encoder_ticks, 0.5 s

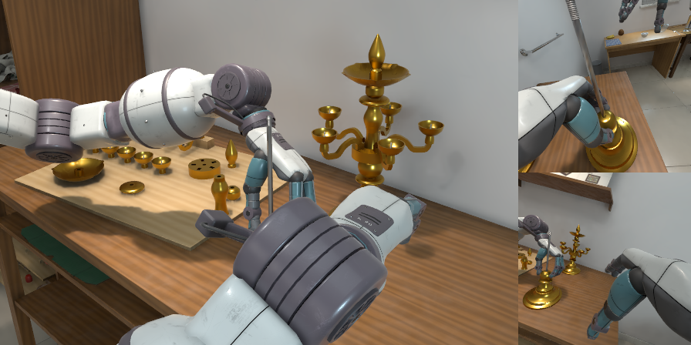R joints 28 45 34 112 85 -79 -9, 602 -497 278, 29 43 -86, 88 23 41, 119, tips 21 -14 152, 30 130 154, 6 130 155. L joints 80 16 -54 88 76 -73 2, 692 -168 142, -33 -18 -93, -48 88 -1, 41, tips 20 -27 153, 34 -88 155, 9 -89 154. Torso joints 469. Base. Camera 236 -939 664, 44 79 -42, 86 -50 -3
2366,2555,2440,3325,3013,1154,1947,119,21,-14,152,30,130,154,6,130,155,2959,2229,1429,3053,2916,1213,2072,41,20,-27,153,34,-88,155,9,-89,154,469,0,0,2048

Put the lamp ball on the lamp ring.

2365,2555,2440,3325,3014,1153,1947,119,21,-14,152,30,130,154,6,130,155,2958,2229,1427,3054,2914,1213,2073,46,20,-23,153,33,-91,155,9,-92,154,469,0,0,2048
